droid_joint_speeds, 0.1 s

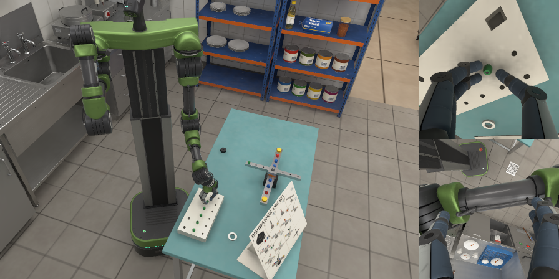R joints -4 81 128 -3 111 2, 253 -202 1658, 0 0 -100, 100 0 0, 126, tips 0 -75 146, 12 74 147, -12 74 147. L joints 3 -4 88 -33 -95 -72, 417 284 908, 4 -9 -99, -35 93 -10, 21, tips 0 19 145, 12 -19 147, -12 -19 147. Torso joints 844. Base. Camera 1565 55 2451, -72 14 -68, 16 99 3

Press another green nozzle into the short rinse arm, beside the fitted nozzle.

[0.00, 0.00, 0.00, 0.00, 0.00, 0.00, 0.00, 0.000, 0.000, 0.000, 0.000, 0.000, 0.000, 0.000, 0.000, 0.000, 0.00, 0.00, 0.00, 0.00, 0.00, 0.00, 0.91, 0.000, -0.018, 0.000, 0.000, 0.000, 0.000, 0.000, 0.000, 0.000, 0.000, 0.000, 0.000, 0.00]
